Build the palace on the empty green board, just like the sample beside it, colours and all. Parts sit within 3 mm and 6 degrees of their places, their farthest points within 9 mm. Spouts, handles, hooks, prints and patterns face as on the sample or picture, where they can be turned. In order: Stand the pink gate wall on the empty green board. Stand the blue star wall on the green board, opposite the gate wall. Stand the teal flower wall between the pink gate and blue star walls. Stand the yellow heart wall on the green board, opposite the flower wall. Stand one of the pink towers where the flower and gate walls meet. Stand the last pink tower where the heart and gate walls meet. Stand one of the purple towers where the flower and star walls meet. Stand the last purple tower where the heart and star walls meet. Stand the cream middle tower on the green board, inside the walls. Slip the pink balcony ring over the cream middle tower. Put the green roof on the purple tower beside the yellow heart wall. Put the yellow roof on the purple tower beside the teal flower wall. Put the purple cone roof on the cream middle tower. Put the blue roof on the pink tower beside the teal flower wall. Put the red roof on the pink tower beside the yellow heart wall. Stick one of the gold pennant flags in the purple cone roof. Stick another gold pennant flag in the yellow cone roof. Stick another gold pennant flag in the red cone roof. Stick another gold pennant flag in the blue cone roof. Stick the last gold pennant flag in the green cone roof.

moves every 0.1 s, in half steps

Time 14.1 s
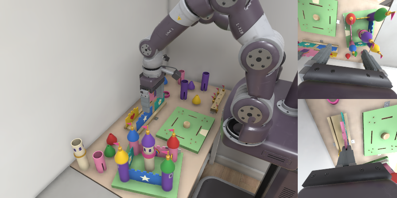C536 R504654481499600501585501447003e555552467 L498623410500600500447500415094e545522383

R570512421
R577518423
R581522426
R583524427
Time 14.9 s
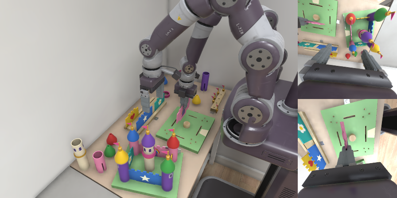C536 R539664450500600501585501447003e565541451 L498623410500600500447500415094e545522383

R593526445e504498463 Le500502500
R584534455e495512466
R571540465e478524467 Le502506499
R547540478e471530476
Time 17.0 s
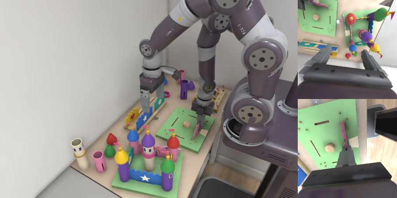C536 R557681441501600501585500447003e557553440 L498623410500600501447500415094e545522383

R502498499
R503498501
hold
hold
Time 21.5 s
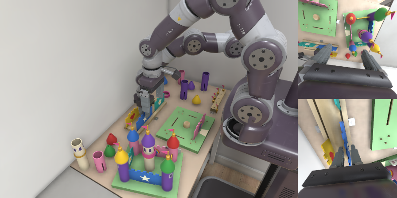C536 R488682459500600500585500447024e541579455 L498623410500600500447500415094e545522383

hold
R503498501500500500476
hold
hold
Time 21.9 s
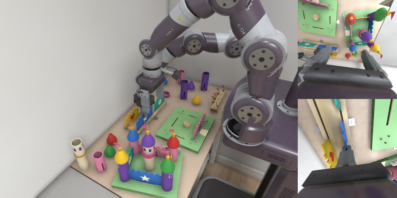C536 R488682459500600500585500447003e541579455 L498623410500600500447500415094e545522383

hold
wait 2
R502484499
R504468499
R508460499
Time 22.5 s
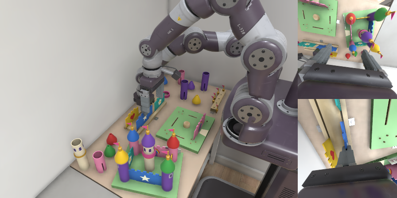C536 R488678459500600500585500447003e542577455 L498623410500600500447500415094e545522383

R519462500
R547468501
R572476501
R589484500
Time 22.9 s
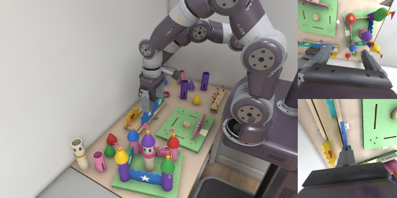C536 R496672459499600500585501447003e546564455 L498623410500600500447500415094e545522383

R599494498
R601502498
R598506496
R586510498
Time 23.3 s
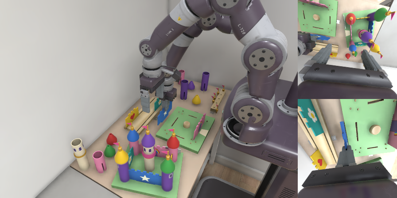C536 R517672458499600500585501447003e553554455 L498623410500600500447500415094e545522383

R571514499
R546518499
R525518500
R513512500
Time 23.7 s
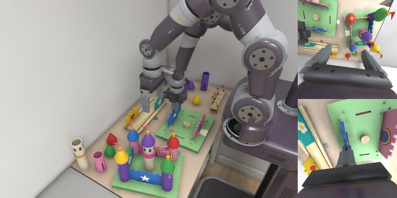C536 R528675458500600500585500447003e554553455 L498622410500600500447500415094e545522383

hold
hold
hold
hold
R500502500
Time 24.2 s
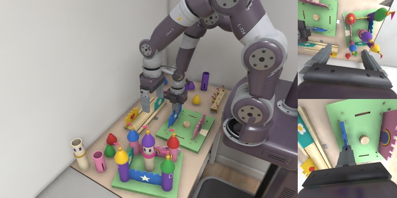C536 R528676458500600500585500447003e554553455 L498623410500600500447500415094e545522383

R500506500
R503510501
R503510501
R502508499
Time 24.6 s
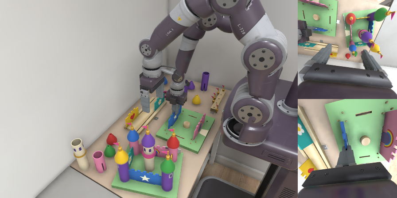C536 R528678458500600500585500447003e553555456 L498623410500600500447500415094e545522383

R502510499
R502512499
R503512501
R503512501
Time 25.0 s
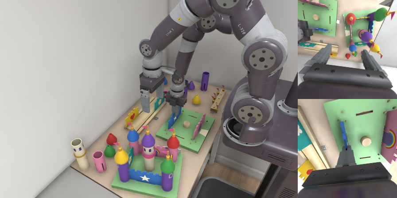C536 R528680458500600500585500447003e552557456 L498623410500600500447500415094e545522383

R503514501
hold
R503498501
hold
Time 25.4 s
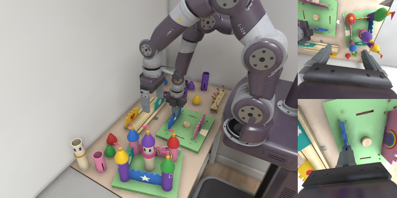C536 R528681458500600500585500447003e552557456 L498623410500600500447500415094e545522383

hold
hold
hold
hold
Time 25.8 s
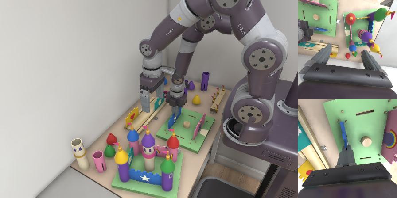C536 R528681458500600500585500447003e552557456 L498622410500600500447500415094e545522383

R502498499500500500521
hold
hold
hold
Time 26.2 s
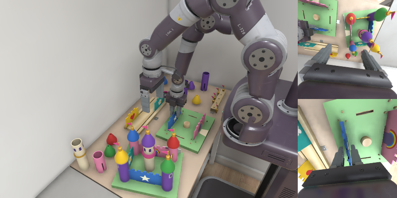C536 R528681458500600500585500447024e552557456 L498623410500600500447500415094e545522383

R504494501 L499502504500504500460
R504478501 L492516520500516500460
R501462502 L483532537500532500460
R496456508 L471548556500548500470
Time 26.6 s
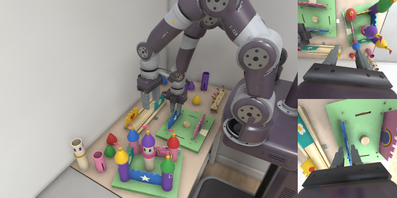C536 R528675458500600500585500447024e554554456 L495628416500600500433500426037e541525386

R492460520 L462558570500560500500
R479468543 L461564577500564500500
R469478563 L461564577501566502500
R461486577 L461564577503566501500
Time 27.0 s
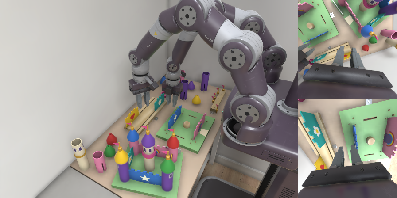C536 R522669469500600499585500447024e556550461 L486642433501600499406500465024e529537399

R458494582502500499500 L461564577503566501500
R457500584 L460564575503564501500
R458504582 L462566574503564501500
R465508571 L461566572503564501500
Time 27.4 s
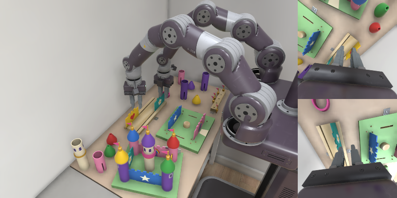C536 R513670487500600499585499447024e554556471 L478656449501600499401501513024e519554412

R471510558 L462566570503562501500
R481514538 L466562562503554501500
R491514518 L471556552503544503500
R497508505 L482542536503530503500
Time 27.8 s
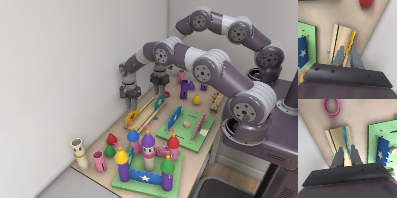C536 R509673494500600500585499447024e552563476 L471670462501600499412501548024e514574421

L491528518503518501500
L496512508
hold
R502498499 L500498500501500502500
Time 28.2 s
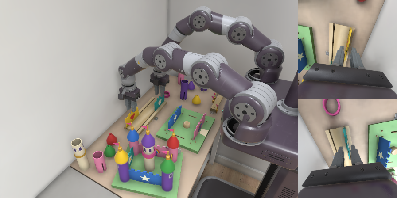C536 R509673494500600500585500447024e552563476 L470672464500600500415500552024e513580422

L501498497
hold
R502502499
R502514499
R500524500
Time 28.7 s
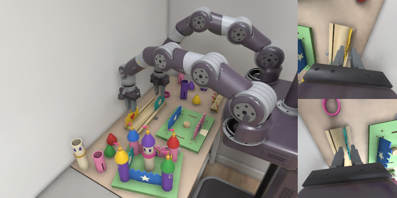C536 R509675494500600500585500447024e552564477 L470672464500600500415500552024e513580422

R499528498
R501524497
R504520499
R502512499
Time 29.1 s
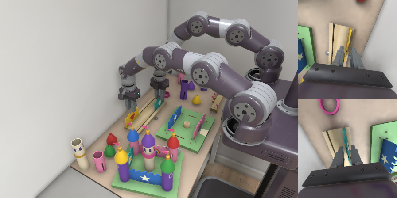C536 R509680494500600500585500447024e550569477 L470672464500600500415500552024e513580422

R502506499
hold
hold
R502498499500500500476
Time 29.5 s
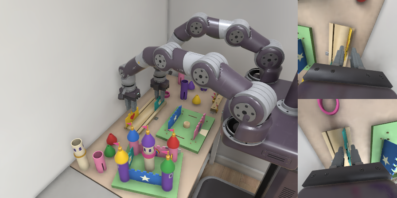C536 R509681494500600500585500447024e550569477 L470672464500600500415500552024e513580422

hold
hold
hold
hold
hold
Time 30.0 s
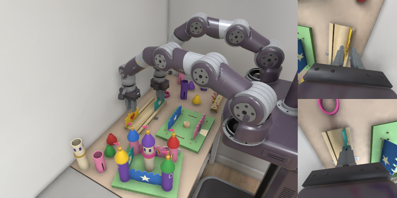C536 R509681494500600500585500447003e550569477 L470672464500600500415500552024e513580422

R501480497
R504462499
R516452497500510500500
R534450495500526500500
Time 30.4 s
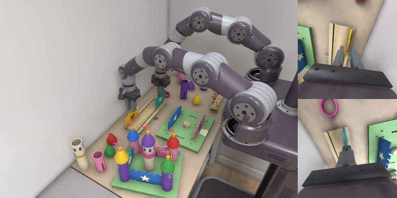C536 R511674494500600500581500442003e552564477 L470672464500600500415500552024e513580422

R559450488500546500500
R580452481500564500500
R587456475497574499500
R586460469497576499500
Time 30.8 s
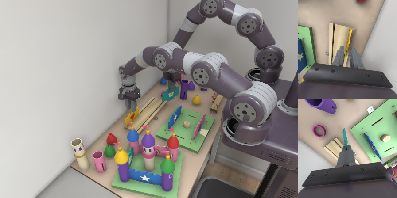C536 R527664490499600500545501411003e561549475 L470672464500600500415500552024e513580422

R582464462497576499500
R578466455497576499500
R572470450499574498500
R566476446499570498500
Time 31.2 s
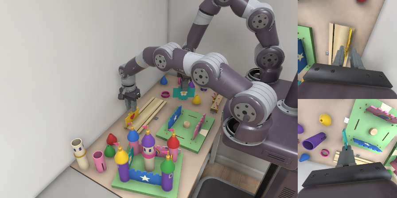C536 R543657480499600501491501400003e571537469 L470672464500600500415500552024e513580422

R556490447497562499500
R547508452497554499500
R536528458497544499500
R526546466498532501500
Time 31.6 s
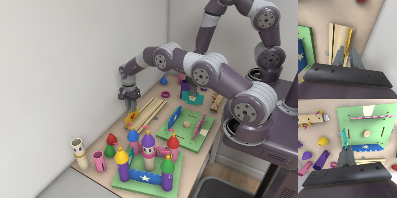C536 R552660470500600500455500411003e573535464 L470672464500600500415500552024e513580422

R517562475500522500500
R511570483500514500500
R506558492500508500500
R505540496
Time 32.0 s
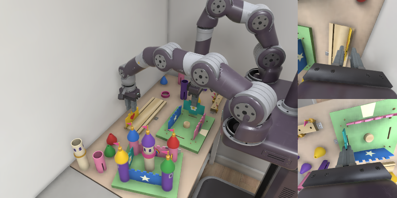C536 R554674468501600500447500415003e564546464 L470672464500600500415500552024e513580422

R503520497501500502500
hold
hold
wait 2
R502500499
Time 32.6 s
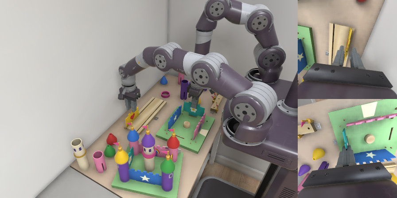C536 R554676467500600500447500415003e563548465 L470672464500600500415500552024e513580422

R502504499
R502508499
R502510499
R502510499
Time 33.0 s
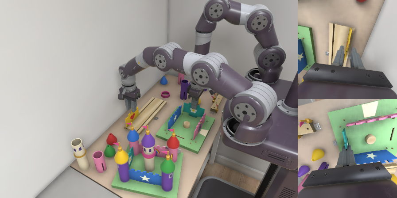C536 R554677467500600500447500415003e563550465 L470672464500600500415500552024e513580422

R502510499
R502510499
R502510499
R502512499
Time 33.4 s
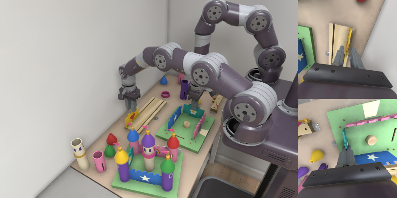C536 R554680467500600500447500415003e562552465 L470672464500600500415500552024e513580422

R502512499
R502510499
R502498499
hold
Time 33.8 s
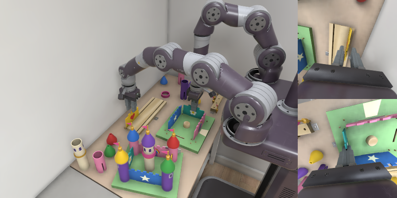C536 R554681467500600500447500415003e561553465 L470672464500600500415500552024e513580422

hold
hold
hold
hold
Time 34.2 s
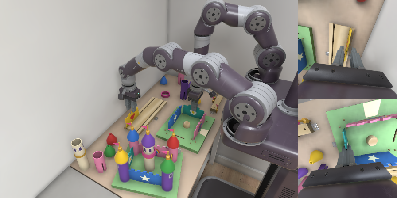C536 R554681467500600500447500415003e561553465 L470672464500600500415500552024e513580422

L502512499
L502524499500502500500
L501528497
L501526497
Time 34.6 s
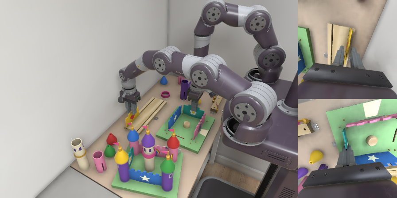C536 R554681467500600500447500415003e561553465 L470677463500600500415500553024e513583422

L502522499
L502514499
hold
L502500499
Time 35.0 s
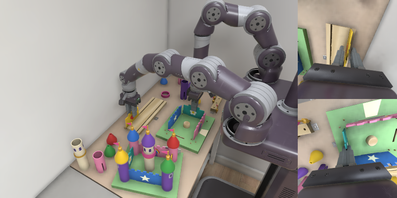C536 R554681467500600500447500415003e561553465 L470680464500600500415500553024e513586423

hold
R502498499500500500521 L502498499500500500476
hold
hold
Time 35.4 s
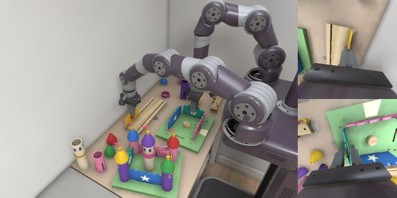C536 R554681467500600500447500415024e561553465 L470680464500600500415500553003e513587423

hold
hold
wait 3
L503496497
hold
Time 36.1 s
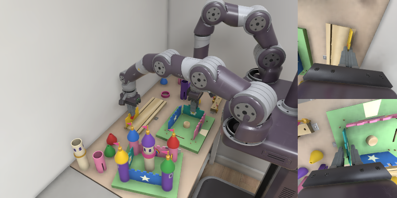C536 R554681467500600500447500415024e561553465 L470680464500600500415500553003e513586423

hold
hold
R502478499 L504482499
R502458499 L506464498500498500500
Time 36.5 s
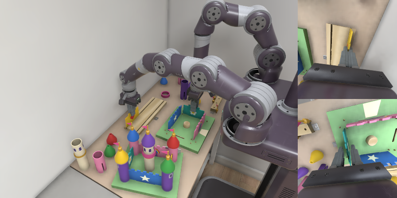C536 R554679467500600500447500415024e562552465 L470679464500600500415500553003e513585422

R502448506500504500500 L515454493500492500500
R503450514500508500500 L530454483500482500500
R500454530500518500500 L552452472500464500500
R498460549500528500531 L574454462500446500500
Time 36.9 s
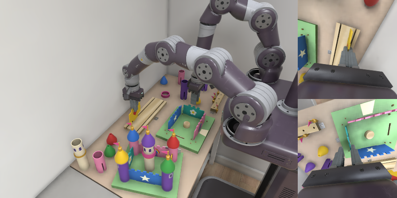C536 R554668471500600500441500419024e569542466 L476669460499600501408499540003e516571420

R497466573500542500500 L586456456497436499500
R497470590500552500500 L591460452497434499500
R495476599502558499500 L592464454499432498500
R495484603502560499500 L593468451499432498500
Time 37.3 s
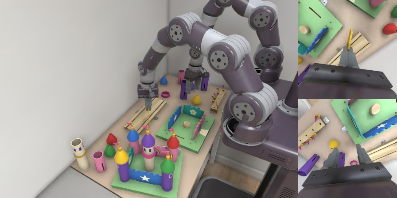C536 R553662489500600499416499446055e575539476 L495661450499600501400499492003e527552415

R496490605502560499500 L593468451499430498500
R496494605502560499500 L593470451499432498500
R496496605502560499500 L588476453499436498500
R496498605502560499500 L579486458497440499500
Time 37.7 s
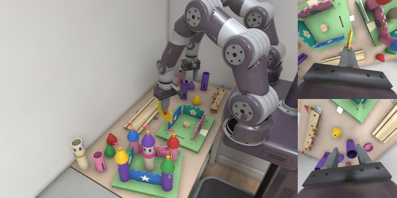C536 R552661512500600499401500488055e578542488 L514655440499600501417499445003e538540409

R496500605502560499500 L568500464497450499500
R496504605503560501500 L555516471499460498500
R493506604503560501500 L545534476501466497500
R493508604502560499500 L535548480499472498500
